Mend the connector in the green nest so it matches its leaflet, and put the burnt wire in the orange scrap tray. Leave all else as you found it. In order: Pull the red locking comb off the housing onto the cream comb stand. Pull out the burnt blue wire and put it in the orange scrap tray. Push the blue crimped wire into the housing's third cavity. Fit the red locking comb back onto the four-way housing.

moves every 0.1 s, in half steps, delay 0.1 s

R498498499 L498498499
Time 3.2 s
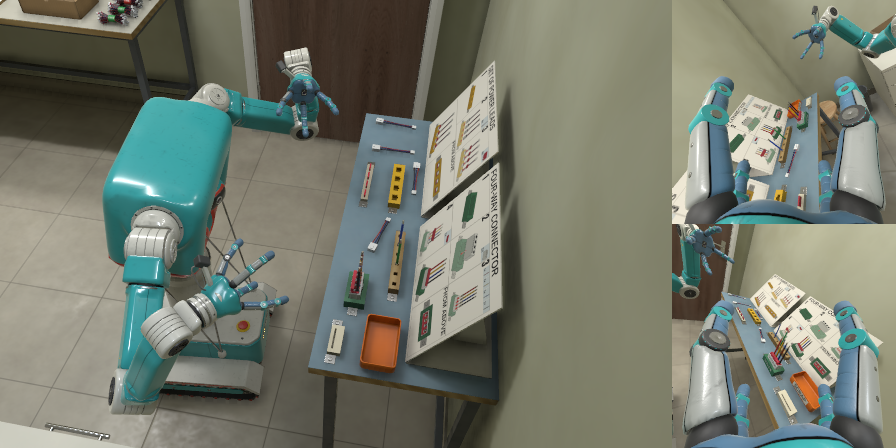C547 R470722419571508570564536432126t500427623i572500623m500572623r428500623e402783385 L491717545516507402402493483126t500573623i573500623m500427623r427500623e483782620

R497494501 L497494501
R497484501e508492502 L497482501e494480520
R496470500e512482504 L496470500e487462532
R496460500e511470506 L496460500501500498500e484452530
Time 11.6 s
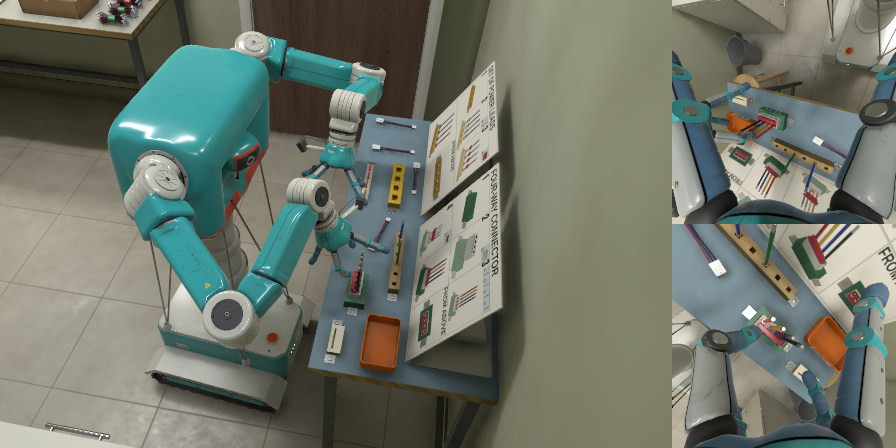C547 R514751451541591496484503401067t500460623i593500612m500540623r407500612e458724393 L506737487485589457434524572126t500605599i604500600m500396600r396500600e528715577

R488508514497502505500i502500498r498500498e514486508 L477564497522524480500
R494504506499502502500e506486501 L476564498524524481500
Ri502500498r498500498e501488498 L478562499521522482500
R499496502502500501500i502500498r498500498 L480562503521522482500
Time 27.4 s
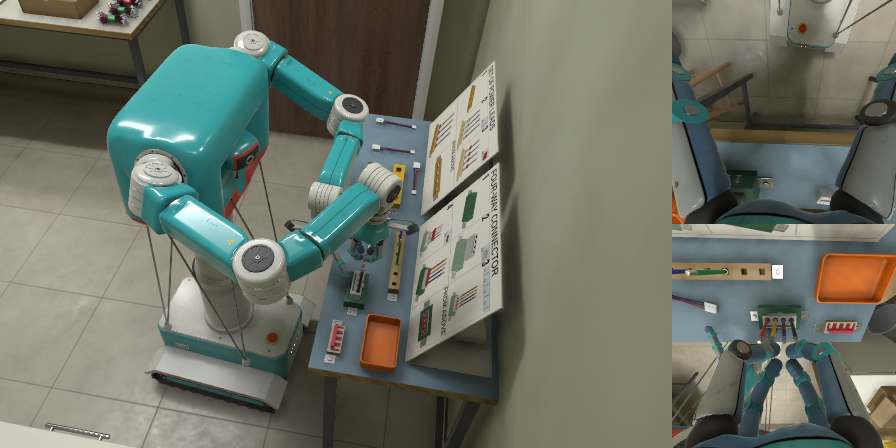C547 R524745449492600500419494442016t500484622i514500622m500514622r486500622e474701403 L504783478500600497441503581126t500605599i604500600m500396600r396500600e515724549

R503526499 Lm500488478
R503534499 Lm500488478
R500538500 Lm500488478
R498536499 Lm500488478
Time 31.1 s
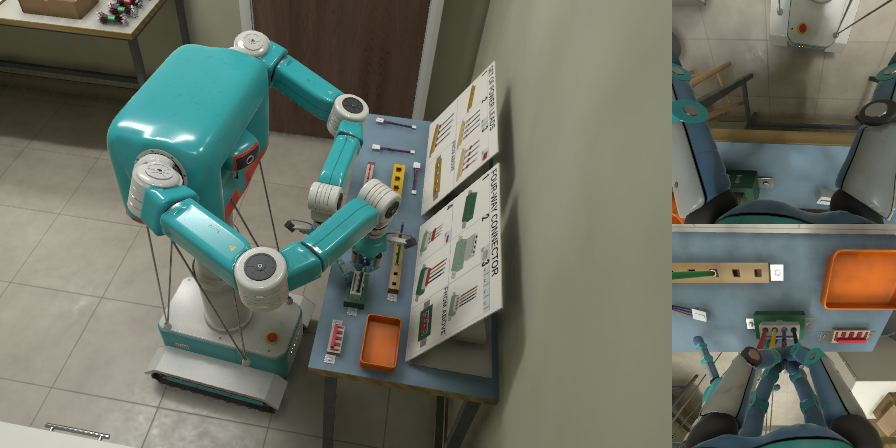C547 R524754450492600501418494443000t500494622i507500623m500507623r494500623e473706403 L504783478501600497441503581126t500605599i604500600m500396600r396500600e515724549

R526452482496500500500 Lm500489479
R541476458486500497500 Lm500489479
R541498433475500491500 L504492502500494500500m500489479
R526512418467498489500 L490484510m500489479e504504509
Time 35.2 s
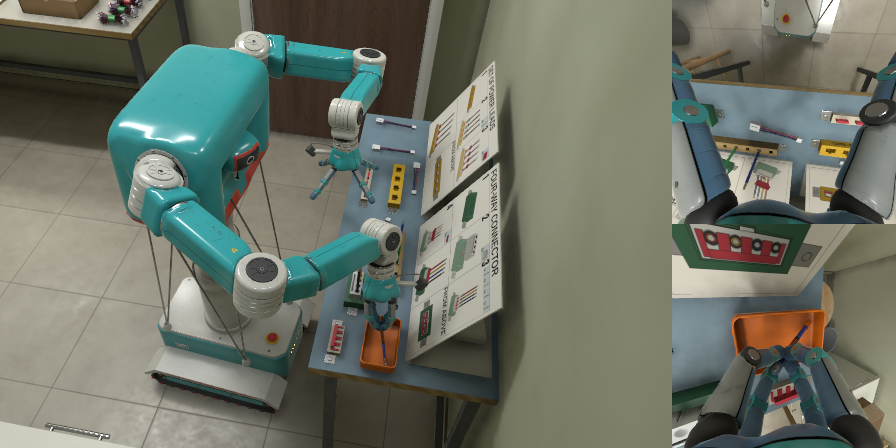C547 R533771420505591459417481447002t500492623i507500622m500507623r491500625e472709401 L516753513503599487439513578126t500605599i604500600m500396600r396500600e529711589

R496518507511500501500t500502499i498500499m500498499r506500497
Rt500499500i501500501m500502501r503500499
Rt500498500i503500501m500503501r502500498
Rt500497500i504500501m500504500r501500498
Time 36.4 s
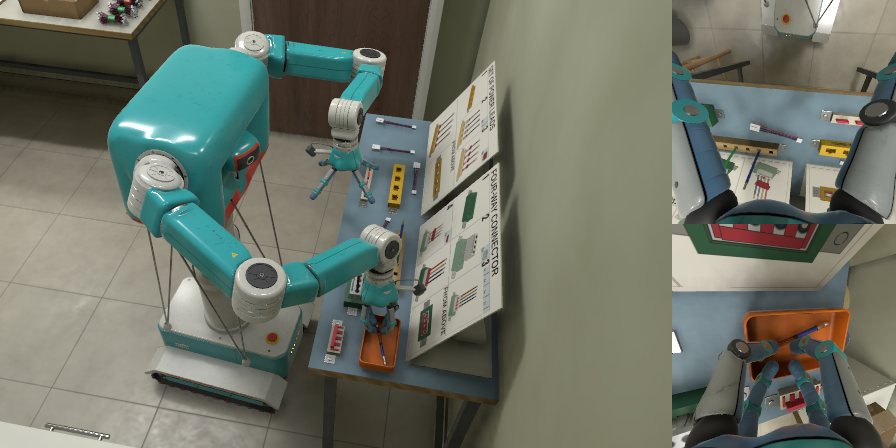C547 R533776422505594466418485446020t500483623i517500623m500517623r482500623e471712401 L516753513503599487439513578126t500605599i604500600m500396600r396500600e529711589

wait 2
R498474504t500498500i501500500m500501500r499500500
R499448511
R501422523504498493500t500499500
R502412535509498487500
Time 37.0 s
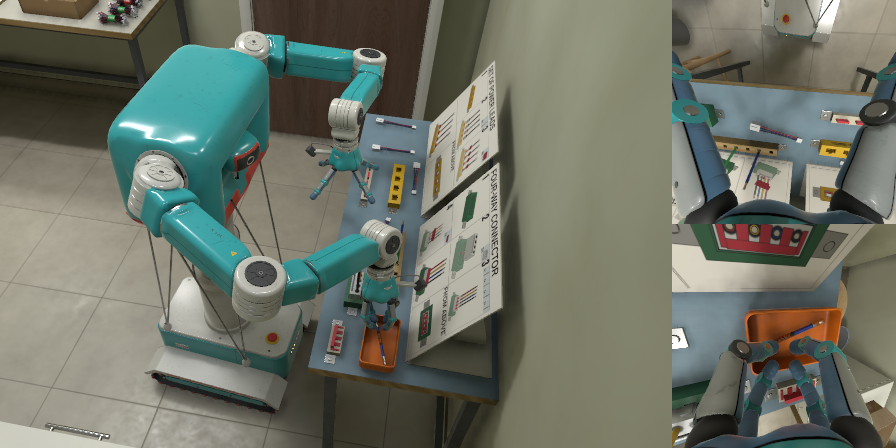C547 R533771423505594466417485446022t500483623i518500623m500517623r483500623e471709401 L516753513503599487439513578126t500605599i604500600m500396600r396500600e529711589

R506412548512496482500
R508418561514496478500
R514436576518496480500
R519456587518496487500
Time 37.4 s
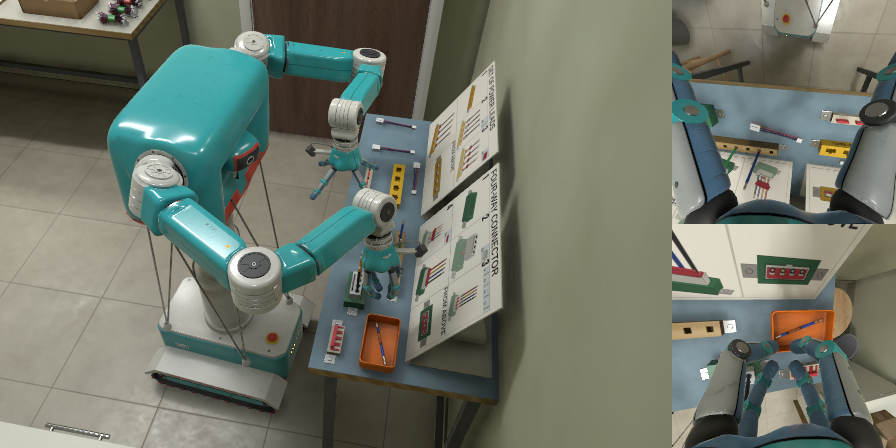C547 R535753433518595474418500443022t500482623i518500623m500518623r482500623e471702400 L516753513503599487439513578126t500605599i604500600m500396600r396500600e529711589

R525474597518496496500
R527488598515498501500
R527494598515500506500
R527498598513500509500
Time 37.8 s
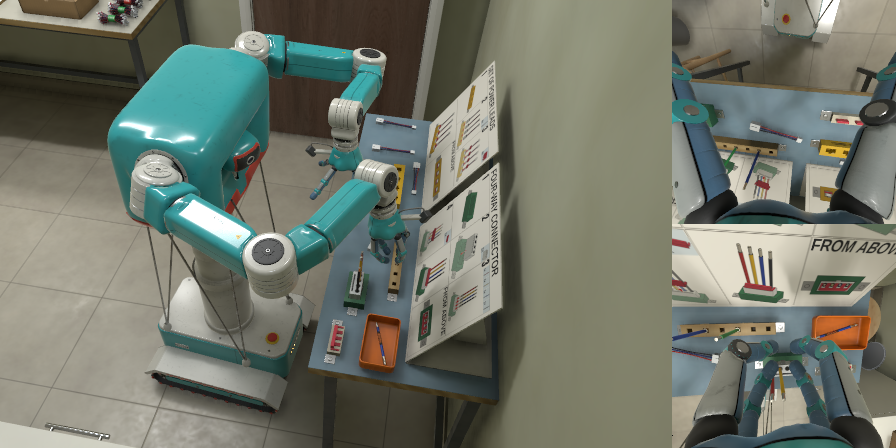C547 R540747454523596487419512442022t500482623i518500623m500518623r482500623e478701409 L516753513503599487439513578126t500605599i604500600m500396600r396500600e529711589

R527502598512500516500
R526508596511498522500
R524508586510498524500
R519508569506500522500
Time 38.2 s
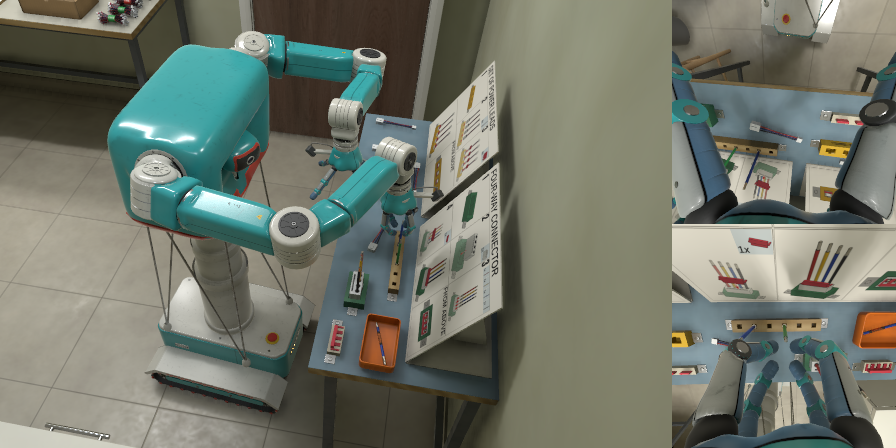C547 R546748475511599496418507443022t500482623i518500623m500518623r482500623e488702428 L516753513503599487439513578126t500605599i604500600m500396600r396500600e529711589

R512504545503500515500
R506502526502500508500
R502500513
hold
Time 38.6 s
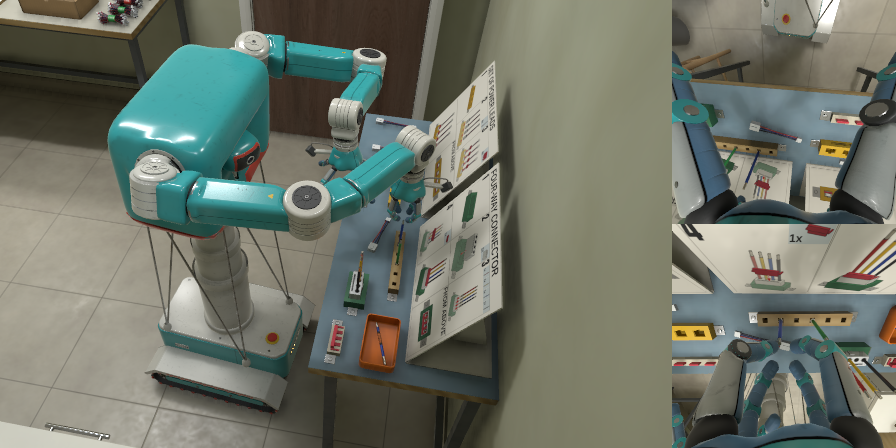C547 R549750486499600500418499443022t500482623i518500623m500518623r482500623e492702443 L516753513503599487439513578126t500605599i604500600m500396600r396500600e529711589

hold
hold
hold
R500510500
R502524501
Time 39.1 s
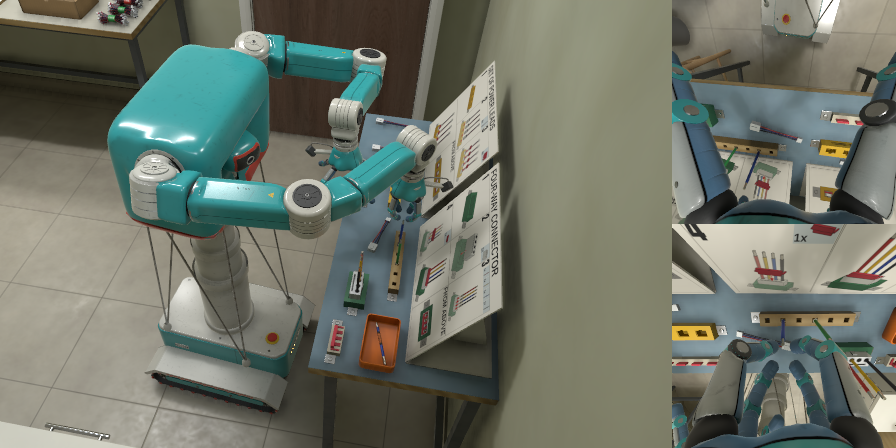C547 R550750487499600500418499443022t500482623i518500623m500518623r482500623e492702444 L516753513503599487439513578126t500605599i604500600m500396600r396500600e529711589

R501532503
R499534502
R500532500
R500526500500500500500
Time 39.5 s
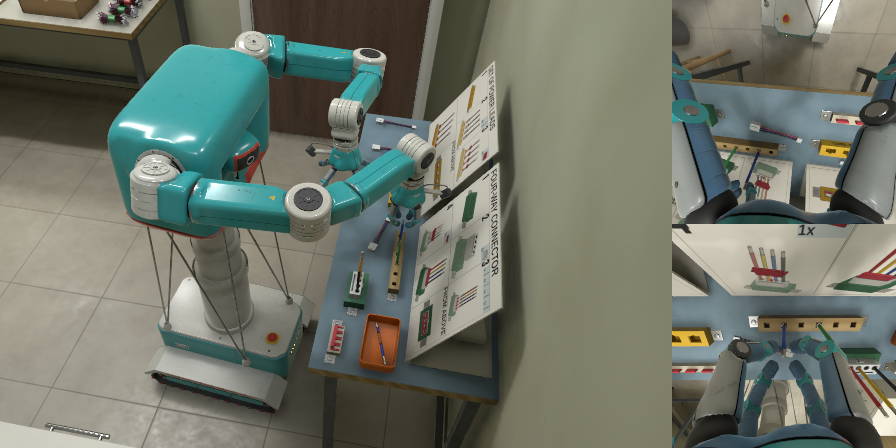C547 R550757487499600500418499443022t500482623i518500623m500518623r482500623e492705444 L516753513503599487439513578126t500605599i604500600m500396600r396500600e529711589

R498514499
hold
R497498501
Rt500504500i496500500m500496500r504500500
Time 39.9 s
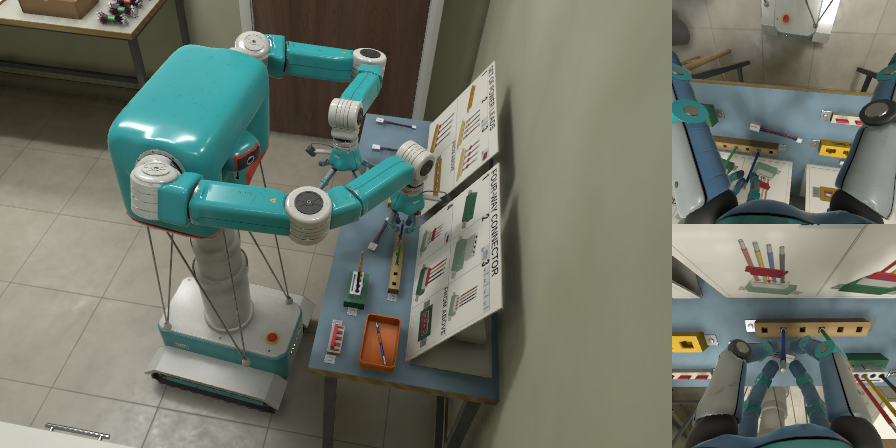C547 R550761487499600500418499443022t500482623i518500623m500518623r482500623e492707444 L516753513503599487439513578126t500605599i604500600m500396600r396500600e529711589

Ri495500500m500495500r505500500
Rt500504500m500495500
Rt500504500i495500500m500494500r505500500
Rt500504500i495500500m500494500r505500500
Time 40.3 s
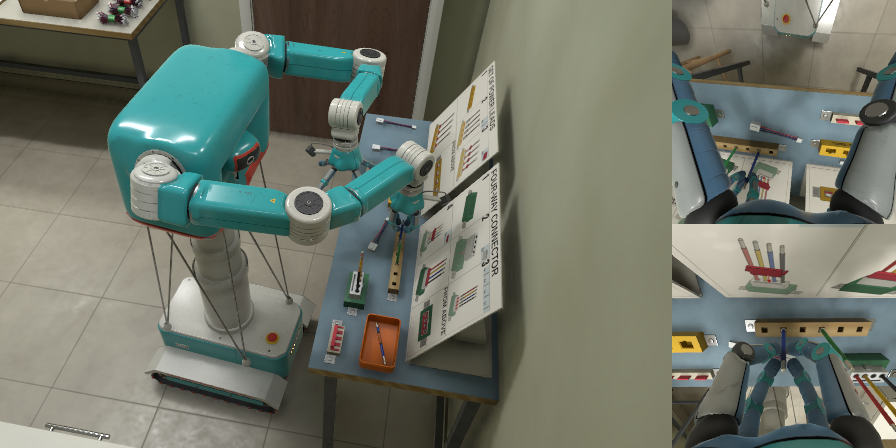C547 R550761487499600500418499443014t500486623i514500623m500514623r486500623e492707444 L516753513503599487439513578126t500605599i604500600m500396600r396500600e529711589

Rt500504500i495500500m500494500r505500500
Rt500504501i495500500m500494500r506500500
Rt500504501i494500500m500494500r506500500
Rt500502500i494500500m500498499r506500500
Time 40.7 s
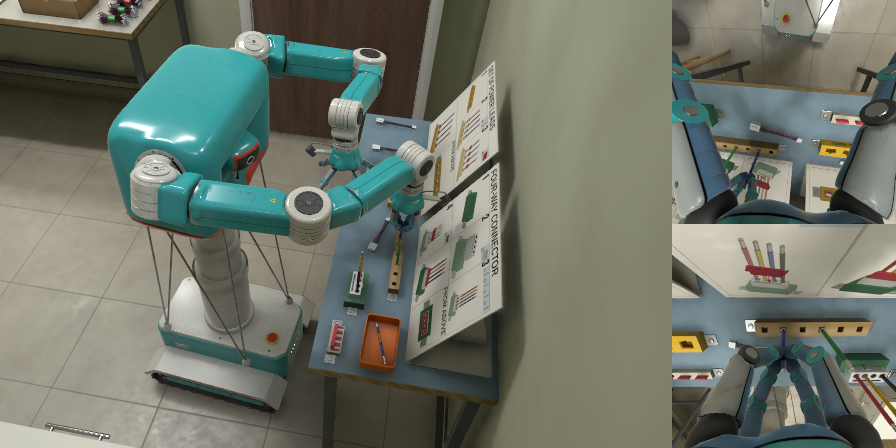C547 R550761487499600500418499443004t500491624i509500624m500508624r491500624e492707444 L516753513503599487439513578126t500605599i604500600m500396600r396500600e529711589

Rt500507496i491500495m500490494r509500495
R500498500t500518487i475500481m500474480r525500480
Rt500527478i464500464m500463464r537500463
Rt500529475i462500460m500461459r538500459
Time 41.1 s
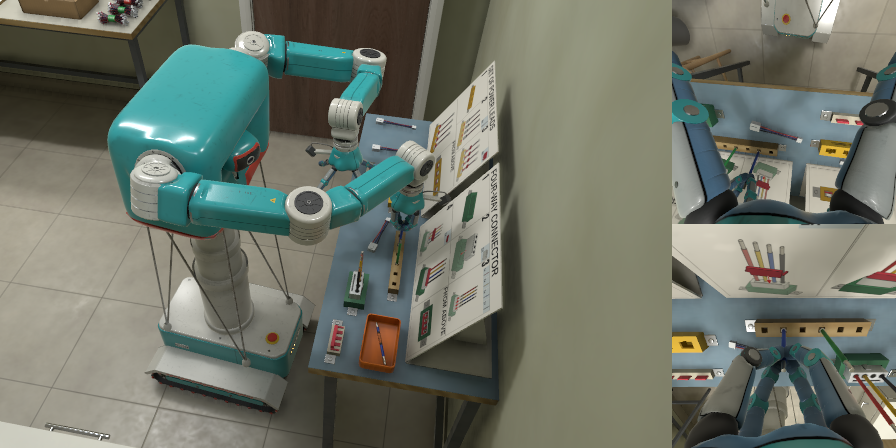C547 R550761487499600500418499443000t500493623i507500623m500507623r493500623e492707444 L516753513503599487439513578126t500605599i604500600m500396600r396500600e529711589

Rt500528476i463500461r537500461
Rm500462460
Rt500527477
hold
R497494501
R497474501
R495454497
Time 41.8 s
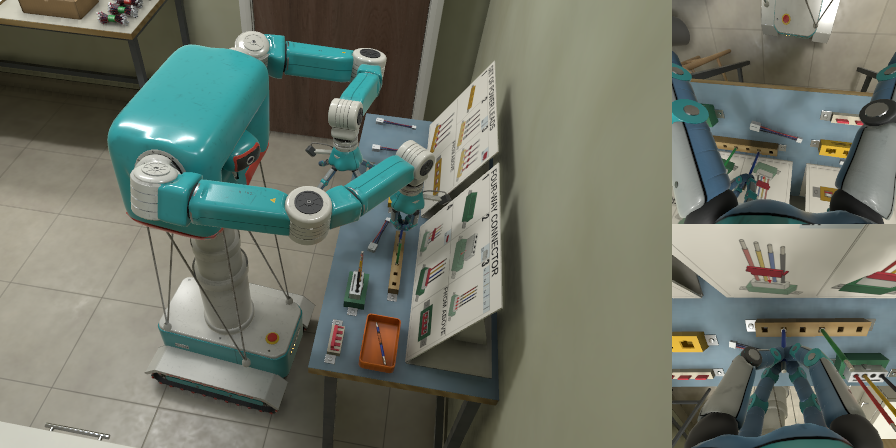C547 R550760487499600500418499443000t500494622i506500623m500506623r494500623e492707445 L516753513503599487439513578126t500605599i604500600m500396600r396500600e529711589

R477446488
R458450473
R447462446502500501500
R445476425
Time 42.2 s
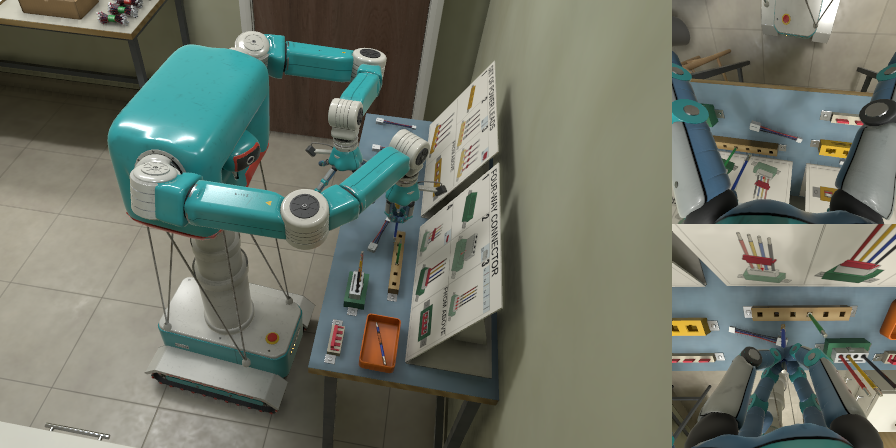C547 R544750483499600500418499443000t500494622i506500623m500506623r494500623e491703438 L516753513503599487439513578126t500605599i604500600m500396600r396500600e529711589

R450488407
R457494402
R463498400
R463498405
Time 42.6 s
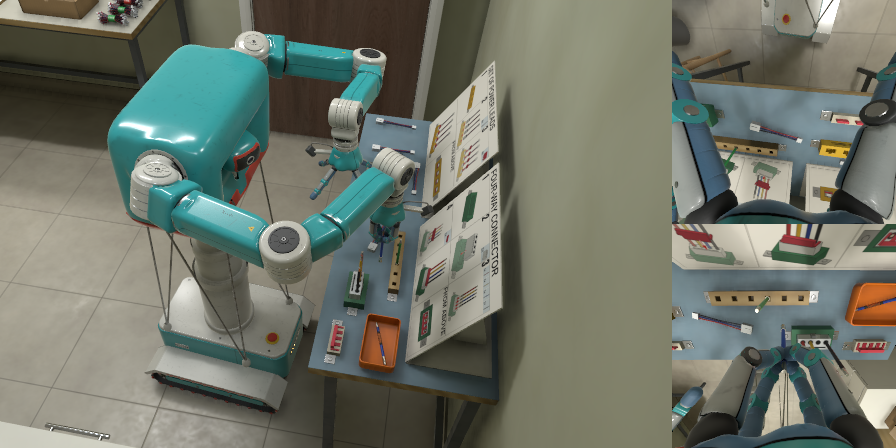C547 R534748463499600501418499443000t500494622i506500623m500506623r494500623e483703417 L516753513503599487439513578126t500605599i604500600m500396600r396500600e529711589

R454500430
R448502458
R457502483
R470502497
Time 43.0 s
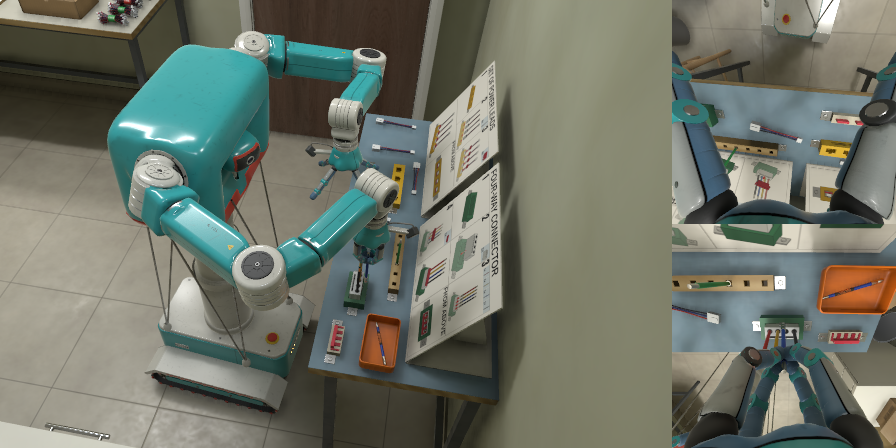C547 R524749449499600501418499443000t500494622i506500623m500506623r494500623e473704402 L516753513503599487439513578126t500605599i604500600m500396600r396500600e529711589

R485500503
hold
hold
hold
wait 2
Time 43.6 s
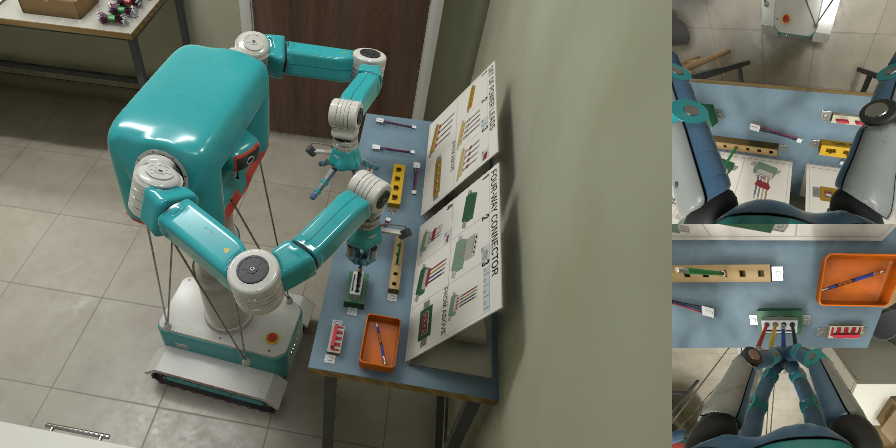C547 R522749450498600501418499443000t500494622i506500623m500506623r494500623e471704400 L516753513503599487439513578126t500605599i604500600m500396600r396500600e529711589

hold
R497506501
R496514503497498501500
R496518503
R497514501
R498508499
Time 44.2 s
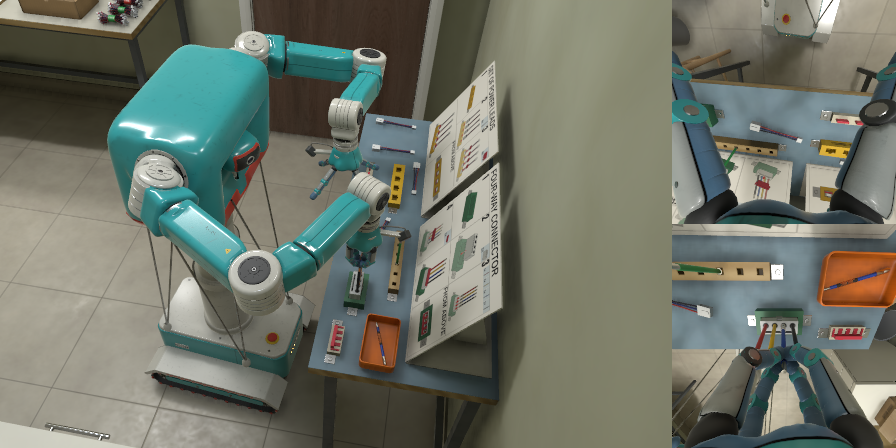C547 R522752450498600500418498442000t500494622i506500623m500506623r494500623e471705400 L516753513503599487439513578126t500605599i604500600m500396600r396500600e529711589

Ri463501461m500462461r537501461
hold
hold
R497508501
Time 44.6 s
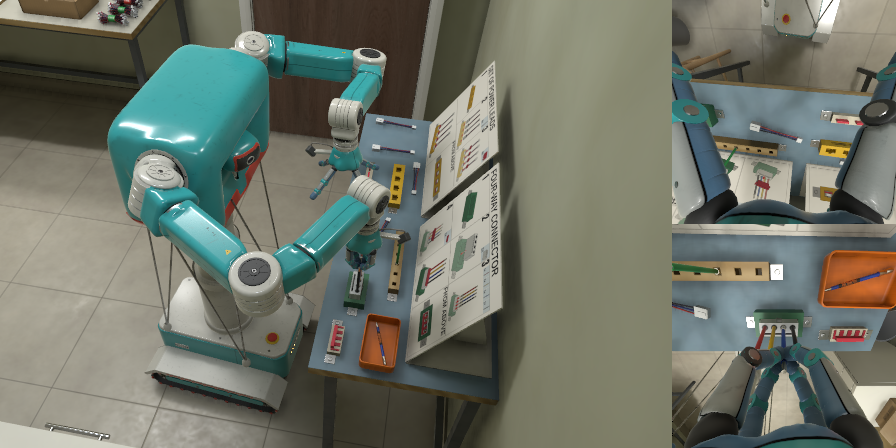C547 R522753450498600500418498442000t500494622i506500623m500506623r494500623e471706400 L516753513503599487439513578126t500605599i604500600m500396600r396500600e529711589

R497518501
R497520501
R500518500
R500518500
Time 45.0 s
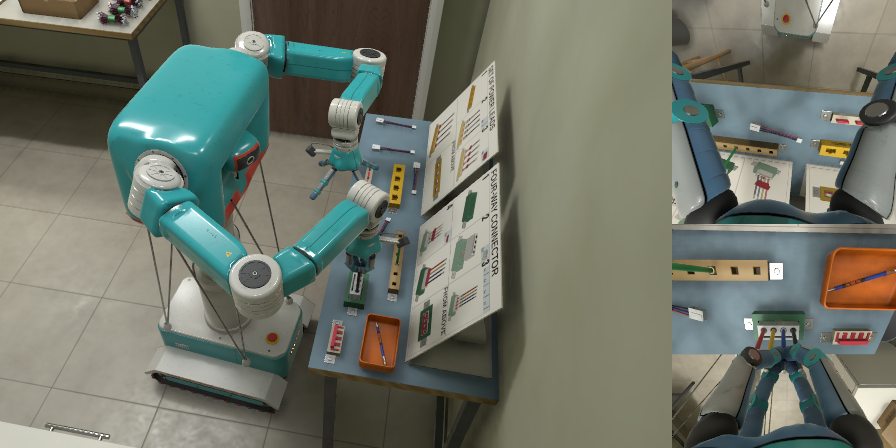C547 R521757450498600500418498442000t500494622i506500623m500506623r494500623e471708400 L516753513503599487439513578126t500605599i604500600m500396600r396500600e529711589

R498520499
R498512499
R497500501
R497494501
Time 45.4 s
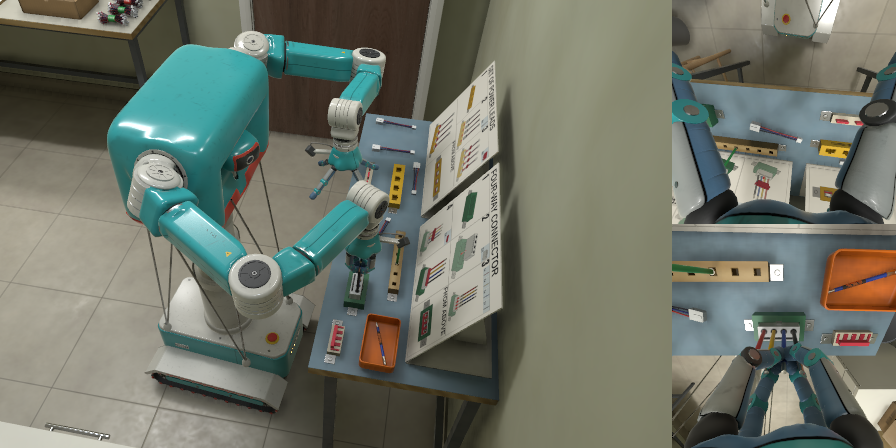C547 R522757450498600500418498442000t500494622i506500622m500506623r494500622e471708400 L516753513503599487439513578126t500605599i604500600m500396600r396500600e529711589

R498488499
R498488499
hold
R497494501
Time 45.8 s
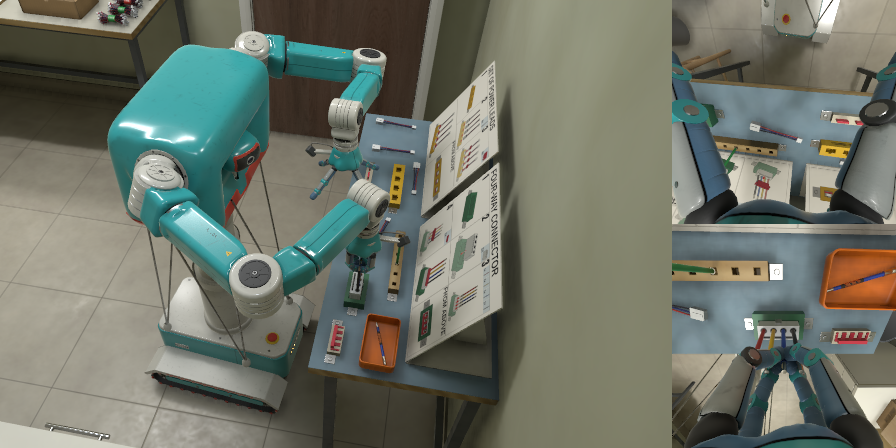C547 R521756450498600500418498442000t500494622i506500622m500506623r494500623e471707400 L516753513503599487439513578126t500605599i604500600m500396600r396500600e529711589

hold
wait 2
R500502500
R500506500
R497506501
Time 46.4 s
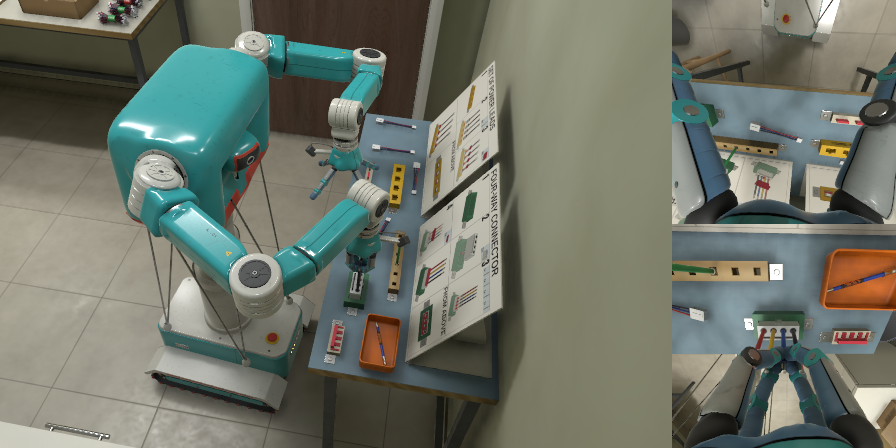C547 R522756450498600500418498442000t500494622i506500623m500506623r494500623e471707400 L516753513503599487439513578126t500605599i604500600m500396600r396500600e529711589

hold
R497498501
hold
Rt500523482i467500471m500465467r537500463
Rt500516488i475500480m500473479r521500485
Rt500492503i509500503m500501500r491500504
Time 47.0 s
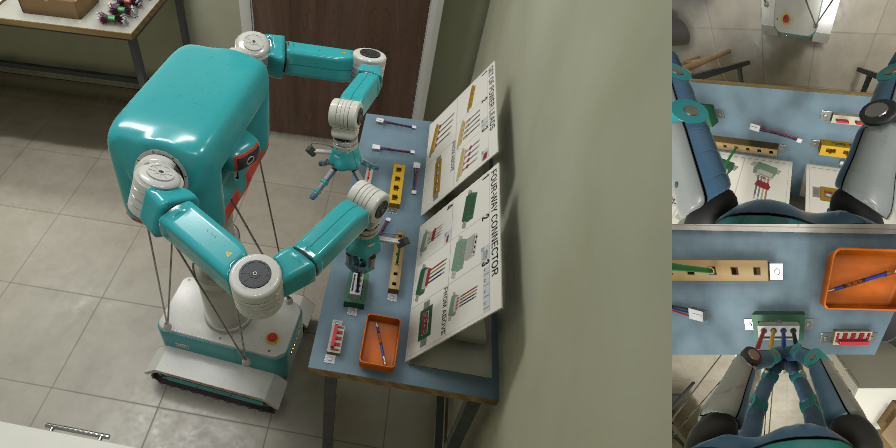C547 R521757450498600500418498442000t500493622i506500623m500506623r494500623e471708400 L516753513503599487439513578126t500605599i604500600m500396600r396500600e529711589

Rt500457507i557500504m500542507r443500504
Rt500439502i584500490m500555504r415500489
Rt500446498i575500487m500558500r426500487
Rt500469494m500538494
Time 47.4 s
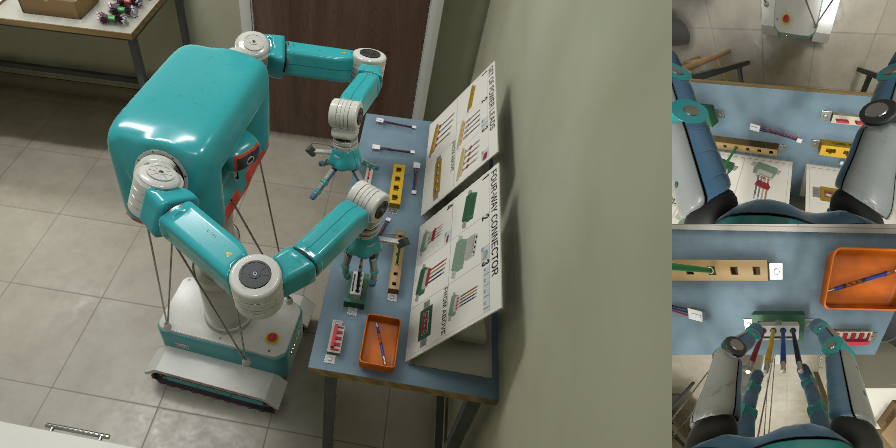C547 R521757450498600500418498442081t500448629i562500628m500542630r437500628e471708400 L516753513503599487439513578126t500605599i604500600m500396600r396500600e529711589

Ri518500489m500522494r484500490
Rt500495498i508500494r492500494
Rt500497499i507500495r493500494
R498492499t500503500i505500496m500498499r494500495
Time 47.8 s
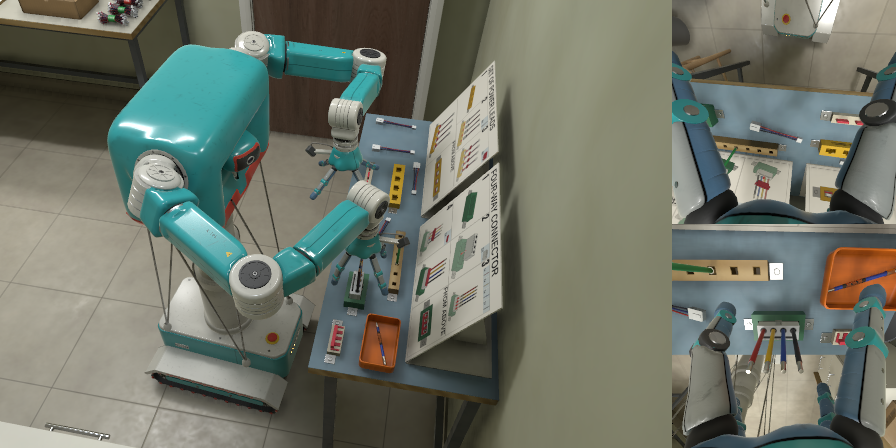C547 R521757450498600500418498442126t500429624i592500612m500571624r409500613e471708400 L516753513503599487439513578126t500605599i604500600m500396600r396500600e529711589

R496470495t500514500m500489500
R491448486498498499500t500512500
R480444466497488494500t500510499m500490499r499500499
R468452449494476490500t500506499m500490499
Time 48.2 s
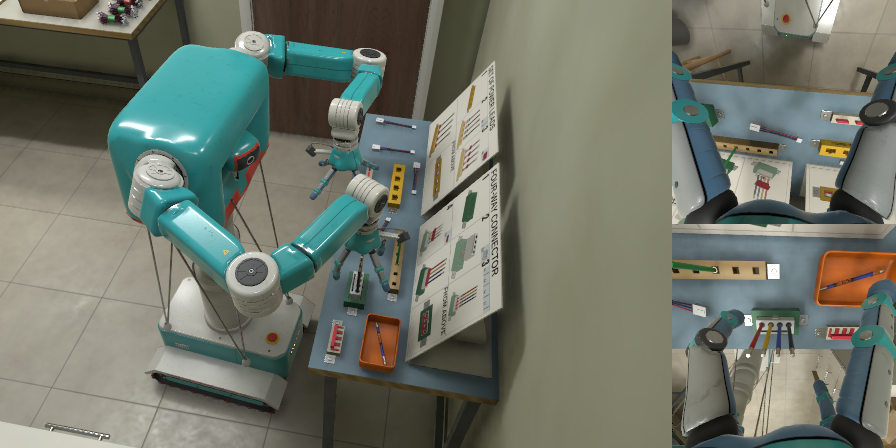C547 R520750447499600499419498441109t500440624i596500609m500562624r404500609e470705399 L516753513503599487439513578126t500605599i604500600m500396600r396500600e529711589

R464472440493470487500t500505499m500490499
R463490439493466487500t500505500m500489500
R463502439493464487500t500505500m500488500
R464508440493464487500t500507500m500489500
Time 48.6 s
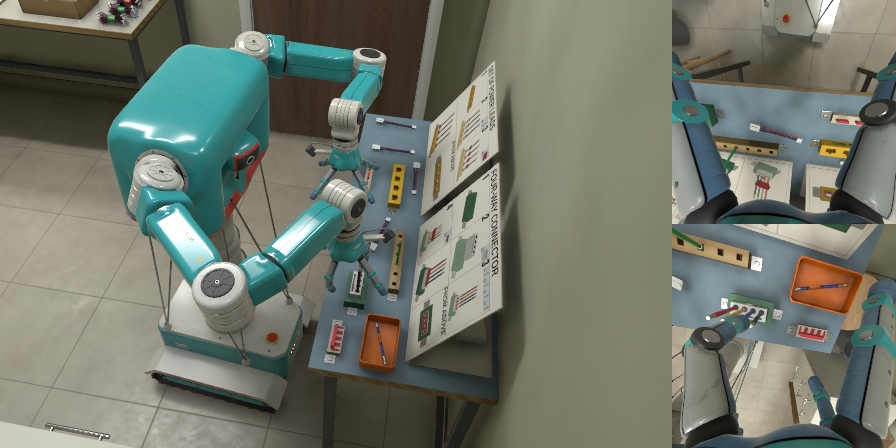C547 R513745434509599495436502424091t500446623i596500609m500550623r404500608e458701389 L516753513503599487439513578126t500605599i604500600m500396600r396500600e529711589

R470518443495464488500t500508500m500495500
R474534447495462493500t500508500m500496500
R483560457495462497500t500508500
R490580467496464503500t500499500m500492499r501500501
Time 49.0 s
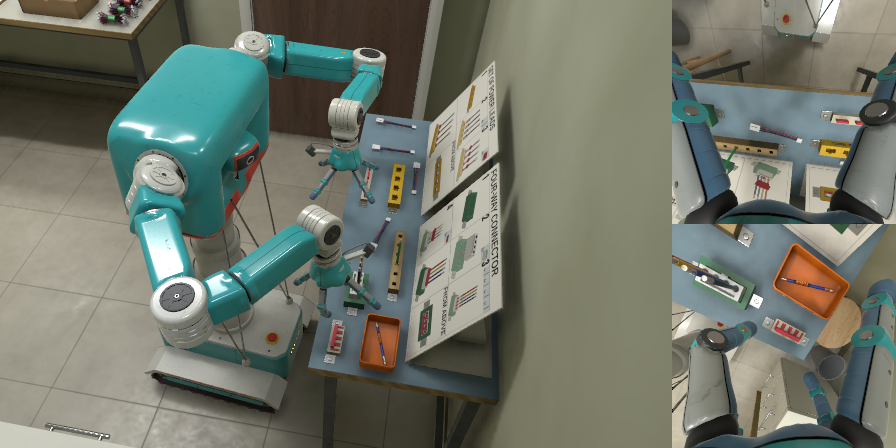C547 R507752422518598495460503409074t500455623i596500609m500542623r404500608e442701381 L516753513503599487439513578126t500605599i604500600m500396600r396500600e529711589

R496586478496470507500t500511498i498500502m500477495r504500503
R501578485498476508500t500504500i500500499m500495500r501500500
R502556492499484506500t500502500m500505501r499500499
R500532496498490504500
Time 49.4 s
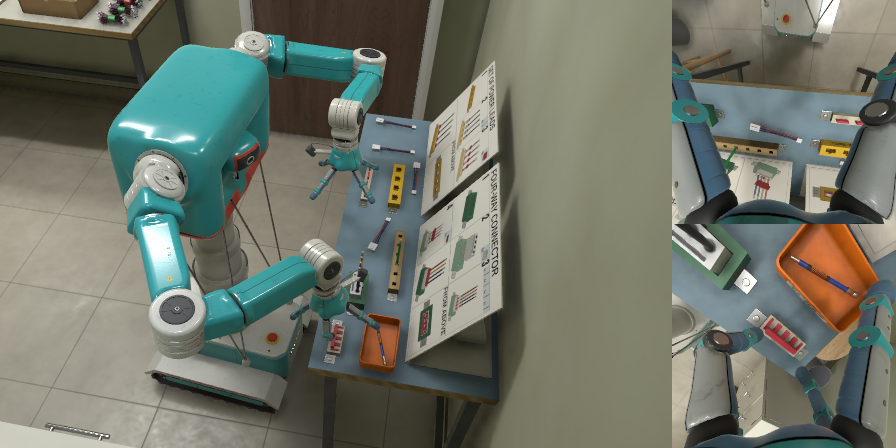C547 R507770418514599497480500402054t500462622i595500610m500530621r406500610e439708380 L516753513503599487439513578126t500605599i604500600m500396600r396500600e529711589

R498512499r498500499
R497502501500498500500i502500498m500504500
Ri502500498
Ri502500498
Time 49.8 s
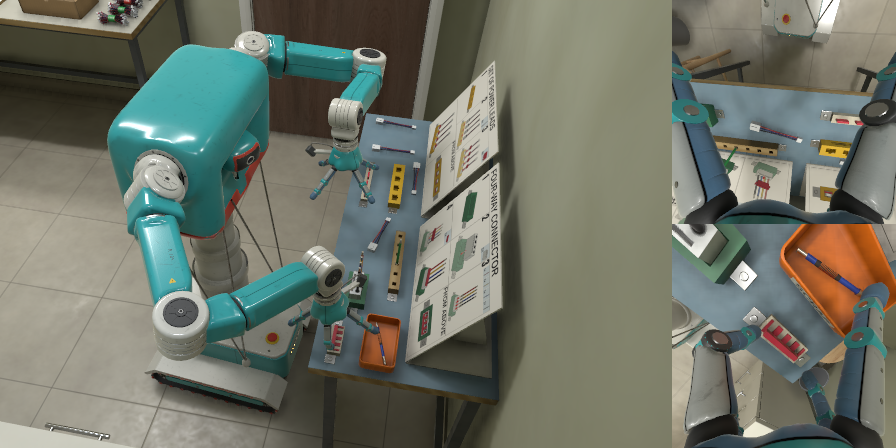C547 R507773418513599497483499401067t500459623i593500612m500540623r403500608e440710381 L516753513503599487439513578126t500605599i604500600m500396600r396500600e529711589

Ri502500498
Ri504500496
hold
R500498500
R500500500
R497510501
R495522502500502500500
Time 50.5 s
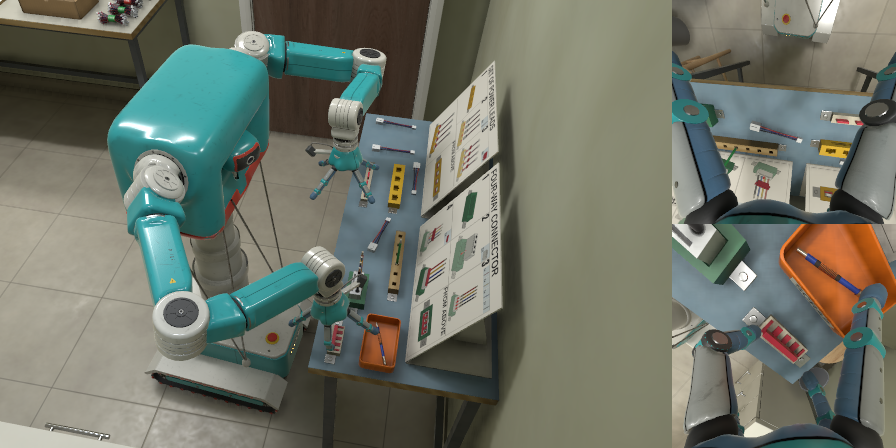C547 R507773418513599497483499401068t500459623i592500612m500541623r404500608e440710381 L516753513503599487439513578126t500605599i604500600m500396600r396500600e529711589

R497526501
R502526501
hold
R500502500
